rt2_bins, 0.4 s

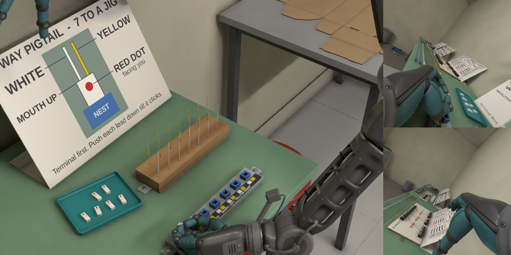R 517 -79 404, 40 7 -91, 90 16 41, 96, tips 15 -12 123, 21 106 124, 4 106 125, -13 107 122. L 381 192 39, 24 -95 -21, -97 -22 -10, 0, tips 17 -34 107, 19 -54 108, 6 -45 63, -11 -43 56. Base. Camera 830 818 941, -47 -61 -64, -79 62 -1

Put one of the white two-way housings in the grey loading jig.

0 128 128 128 128 128 128 0 128 128 128 128 128 128 128 128 128 128 128 128 128 129 127 136 131 127 255 128 128 128 128 128 128 128 128 128 128 128 128 128 128 128
